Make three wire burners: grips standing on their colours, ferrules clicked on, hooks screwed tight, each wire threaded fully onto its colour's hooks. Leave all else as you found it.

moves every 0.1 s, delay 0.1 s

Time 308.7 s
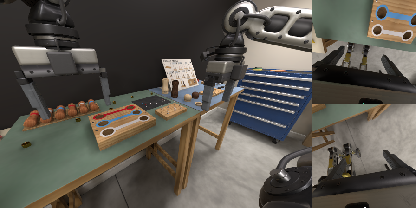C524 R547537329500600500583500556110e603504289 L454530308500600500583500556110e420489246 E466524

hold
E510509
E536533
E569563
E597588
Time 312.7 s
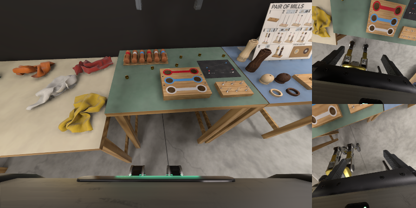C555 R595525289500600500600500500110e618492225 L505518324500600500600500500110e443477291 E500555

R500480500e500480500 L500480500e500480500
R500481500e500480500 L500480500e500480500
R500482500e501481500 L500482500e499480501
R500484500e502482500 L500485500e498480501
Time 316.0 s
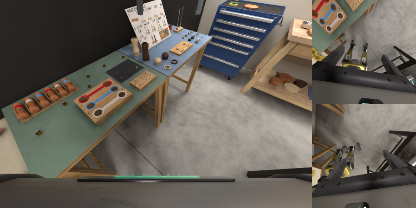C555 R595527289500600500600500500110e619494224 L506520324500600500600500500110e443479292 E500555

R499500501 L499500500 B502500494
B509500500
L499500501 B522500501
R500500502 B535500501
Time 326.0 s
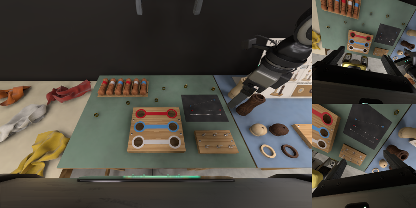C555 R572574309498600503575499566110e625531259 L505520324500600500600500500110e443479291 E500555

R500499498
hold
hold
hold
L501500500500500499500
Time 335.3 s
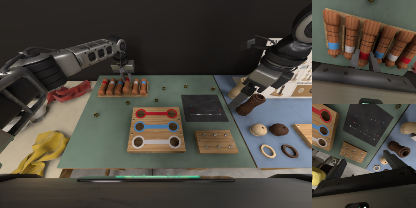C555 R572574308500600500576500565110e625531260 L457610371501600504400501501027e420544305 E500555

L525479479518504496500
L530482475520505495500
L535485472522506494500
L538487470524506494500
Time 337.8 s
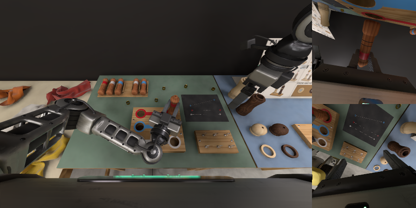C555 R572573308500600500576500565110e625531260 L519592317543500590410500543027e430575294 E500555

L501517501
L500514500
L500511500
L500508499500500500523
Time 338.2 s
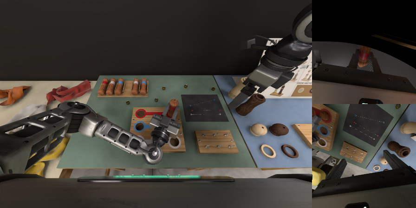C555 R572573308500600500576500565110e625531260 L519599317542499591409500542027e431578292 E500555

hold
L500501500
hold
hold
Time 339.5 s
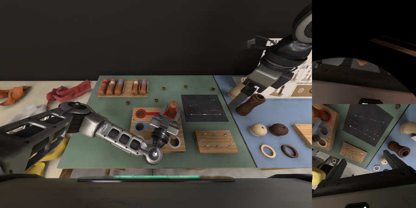C555 R572574308500600500576500565110e625531260 L519598317543499590410500543050e431577292 E500555

L488465507494498501500
L478471513491498502500
R500500500 L466484520486497503500
L458498525482496504500
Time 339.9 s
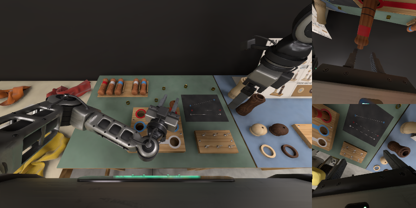C555 R572574308500600500576500565110e625531260 L512584321540511591408502540039e420568296 E500555

L454508527480495504500e454470496
L453513528479495504500
L452515528479495505500
L452515527479495505500
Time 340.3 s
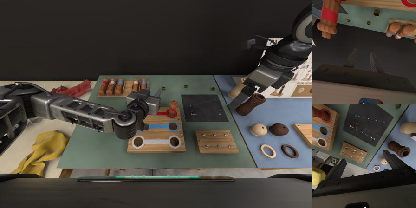C555 R572573308500600500576500565110e625531260 L495586331533536587406507533039e406558294 E500555

L452516526478495505500
L452515526478495505500
L452515526478495505500
L452515525478495504500
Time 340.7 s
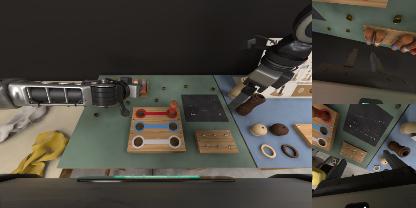C555 R572573308500600500576500565110e625531260 L472594344523567571403509523039e390542287 E500555

L452515525478495504500
L452514524478495505500
L453513524478495505500
L453513523479496505500
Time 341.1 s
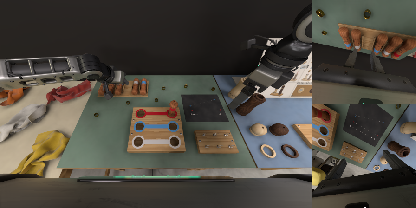C555 R572573308500600500576500565110e625531260 L453599354514585551401508514039e388536286 E500555

L453513523479496505500
L454512523479495505500
L458510522481496504500
L462509519483496504500
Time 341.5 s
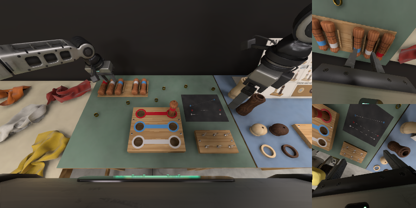C555 R572573308500600500576500565110e625531260 L431605365505598519400504504039e396536294 E500555

L468507515486497503500
L476505511490498503500
L486503506494498502500
L494502503
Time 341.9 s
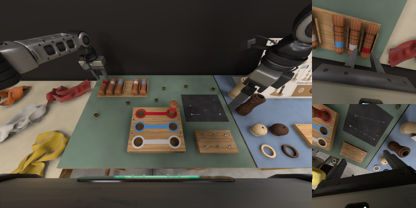C555 R572573308500600500576500565110e625531260 L419607371501600501400501500039e408538301 E500555

hold
hold
hold
L499507500
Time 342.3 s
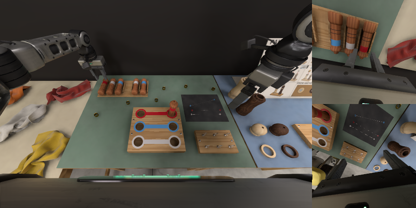C555 R572573308500600500576500565110e625531260 L419608372501600500400501499039e409538302 E500555

L499514501500501501500
L500520501
L500522501e508508501
L499519500
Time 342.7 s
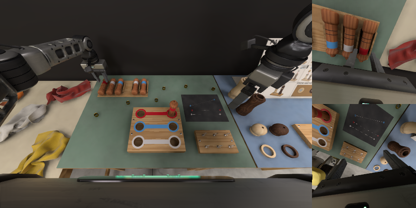C555 R572573308500600500576500565110e625531260 L418615372500600500400500500039e411542303 E500555

L500512500501500500500
L501506500
hold
hold
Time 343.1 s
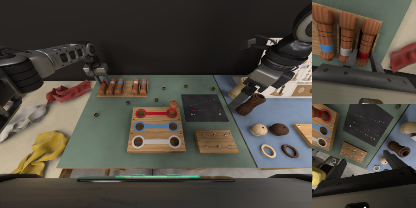C555 R572573308500600500576500565110e625531260 L418618372500600500400500500039e412543303 E500555

L500500500500500500461
hold
hold
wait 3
L500494500
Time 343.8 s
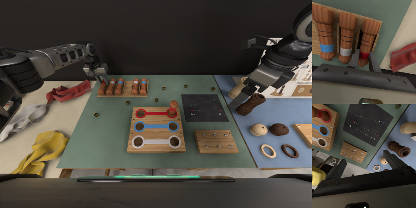C555 R572573308500600500576500565110e625531260 L418618372500600500400500500027e412543303 E500555

L501487500
L504478498502501499500
L507473494504501498500
L512473490509503497500
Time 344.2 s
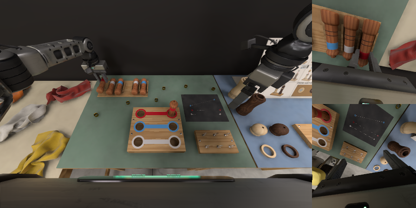C555 R572573308500600500576500565110e625531260 L420610371501600504400501501027e405539300 E500555

L518478485513504495500
L523482481515505494500
L528484478518507493500e465491468
L533487475521508492500
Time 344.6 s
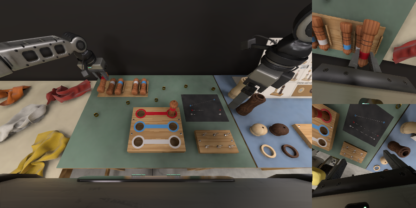C555 R572573308500600500576500565110e625531260 L429602364509596526401507510027e389534288 E500555

L537489470524509491500
L540490467526510491500
L541490466526510491500
L540490467525510490500
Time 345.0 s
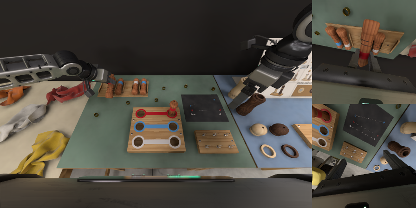C555 R572573308500600500576500565110e625531260 L443598352524581554404512524027e380535276 E500555

L538489469524510491500e489523472
L535489471524509492500e494530474
L532490472523507492500e498531477
L531491473522507492500
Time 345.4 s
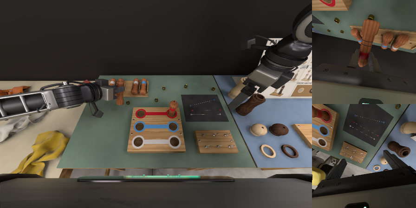C555 R572574308500600500576500565110e625531260 L458594339541554573410513541027e376544264 E500555

L530492473522508493500
L531493472522508493500
L531496471521508493500
L530498471521507493500e513540477
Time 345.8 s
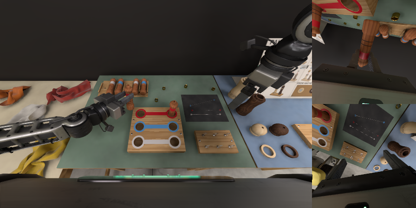C555 R572574308500600500576500565110e625531260 L473590325555521581417506555027e378560255 E500555

L524500476518506494500e514536476
L517502482513504496500e511524484
L510501489508503498500
hold
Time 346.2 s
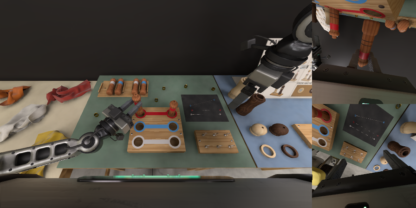C555 R572573308500600500576500565110e625531260 L481591317561501579421500561027e382571248 E500555

hold
hold
hold
L500504500
L500508500
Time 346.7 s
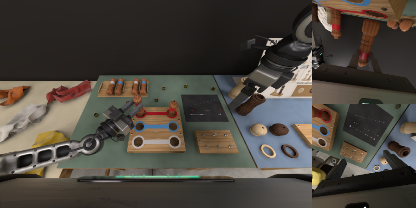C555 R572574308500600500576500565110e625531260 L481591317562500579421500562027e382571248 E500555

L500512499
L500515499
L500516500
L500516500
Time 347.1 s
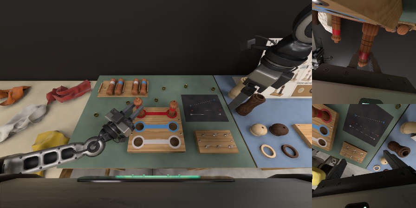C555 R572574308500600500576500565110e625531260 L481597317562500579421500562027e384573247 E500555

L500511500
L500508500500500500523
hold
hold
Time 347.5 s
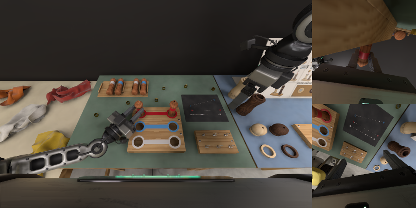C555 R572574308500600500576500565110e625531260 L481601317562500579421500562045e385575247 E500555

hold
hold
hold
hold
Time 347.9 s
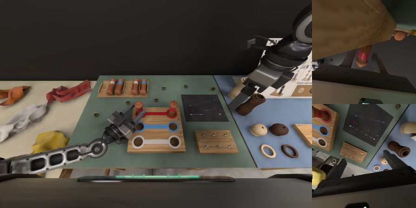C555 R572574308500600500576500565110e625531260 L481601317562500579421500562050e385575247 E500555

hold
R497504506500499500460 L500495500
R494509515500498500460 L499488500
R490516526500496500460 L498477500499499499500
R486522535500493500472 L496467502498498498500
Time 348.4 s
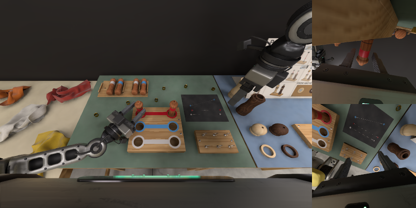C555 R570576312500600500575500566057e622532266 L481597317561500579421500561050e383573247 E500555

R483526541500492500500e481509535 L489466511493495494500
R482527544500492500500e478509535 L481472522488491489500
R482527545501492500500e475511534 L470483532481485483500
R482528545501492500500e473512532 L462492539476479479500
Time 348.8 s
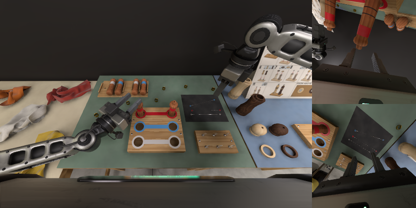C555 R563588330500600499567501574042e613537281 L475585323553504584416517552050e380567249 E500555

R482528545501491500500e470510532 L457496539474476476500
R482528546501491500500 L454498536473474475500
R482527545501492500500 L453498529473471474500
R482527544501492500500 L454498521473470475500
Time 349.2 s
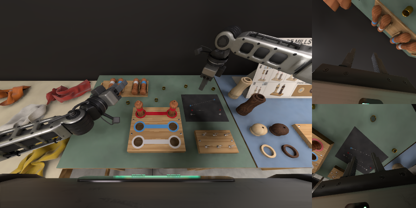C555 R555599349500600499557501582042e599541295 L456582339526525593420559506050e379562254 E500555

R483526543501492500500 L456500512473469475500
R484524540501492500500 L457500505474468476500
R488518531501494500500 L462500496475467477500
R492512520501496500500 L467499487475467477500e502492513
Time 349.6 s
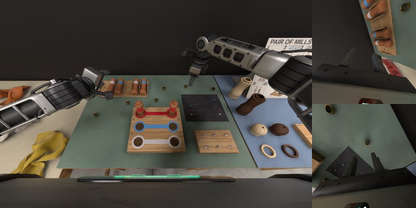C555 R548610366500600499547501588042e580546304 L437581344498556583456574449050e378558259 E500555

R497506510 L473498478474467478500e503493513
L478497471474466479500e504495513
L486498463473466480500
L492497456472467482500e500489510
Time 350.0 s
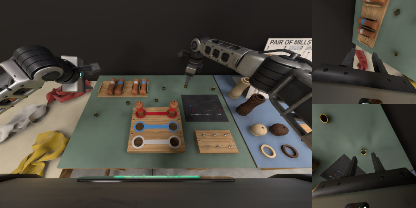C555 R547612370500600500545500589042e576546305 L427580336487582556506557418050e379557263 E500555

L498496452471470483500e493476504
L502495451472473485500e489470498
L505496460478479489500e491475496
L504498472485486493500e494484495
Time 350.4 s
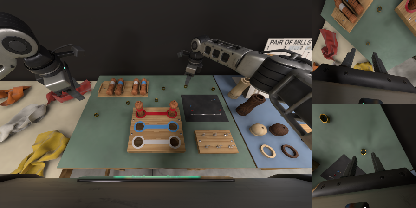C555 R547612370500600500545500589042e577546305 L425578314496599510557511418050e376546264 E500555

L503500486492493496500
L501500495
hold
hold
